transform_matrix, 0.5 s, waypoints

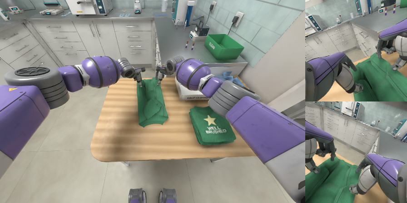R 705 -34 850, -3 24 -97, 99 17 2, 27, tips 15 18 124, 15 76 126, 6 44 75, -10 40 66. L 690 79 849, 2 -24 -97, -100 -9 0, 29, tips 15 -17 125, 15 -77 126, 7 -43 74, -10 -40 66. Base. Head 0 52. Camera 160 0 1310, 62 0 -78, 0 -100 0
right matrix: -0.166 0.986 -0.026 0.705 0.955 0.168 0.244 -0.034 0.245 0.016 -0.969 0.850; gripper: 0.027; thumb: 0.015 0.018 0.124; index: 0.015 0.076 0.126; middle: 0.006 0.044 0.075; ring: -0.010 0.040 0.066
left matrix: 0.084 -0.996 0.021 0.690 -0.967 -0.087 -0.240 0.079 0.241 0.000 -0.971 0.849; gripper: 0.029; thumb: 0.015 -0.017 0.125; index: 0.015 -0.077 0.126; middle: 0.007 -0.043 0.074; ring: -0.010 -0.040 0.066
base: 0.000 0.000 0.000
head: -0.002 0.902

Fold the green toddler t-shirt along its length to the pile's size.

right matrix: -0.187 0.981 -0.049 0.699 0.953 0.194 0.234 -0.033 0.240 -0.003 -0.971 0.842; gripper: 0.035; thumb: 0.015 0.011 0.124; index: 0.015 0.082 0.126
left matrix: 0.084 -0.996 0.021 0.683 -0.967 -0.087 -0.240 0.080 0.241 0.000 -0.971 0.836; gripper: 0.035; thumb: 0.015 -0.012 0.125; index: 0.015 -0.082 0.126; middle: 0.006 -0.044 0.074; ring: -0.010 -0.041 0.065
